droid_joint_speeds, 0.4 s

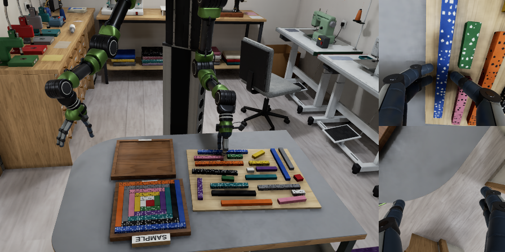R joints -9 46 39 14 -110 22, 685 -99 97, 20 2 -98, 96 -22 19, 126, tips 0 -75 146, 12 74 147, -12 74 147. L joints 41 -15 110 8 -56 167, 357 443 29, 0 0 -100, 86 51 0, 29, tips 0 23 145, 12 -23 146, -12 -23 146. Torso joints 732. Base. Camera 1437 773 828, -77 -36 -52, -45 89 4

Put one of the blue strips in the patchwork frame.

[0.00, 0.00, 0.00, 0.00, 0.00, 0.00, 0.00, 0.000, 0.000, 0.000, 0.000, 0.000, 0.000, 0.000, 0.000, 0.000, 0.00, 0.00, -0.02, 0.00, 0.02, 0.00, 0.77, 0.000, 0.000, 0.000, 0.000, 0.000, 0.000, 0.000, 0.000, 0.000, 0.000, 0.000, 0.000, 0.000]
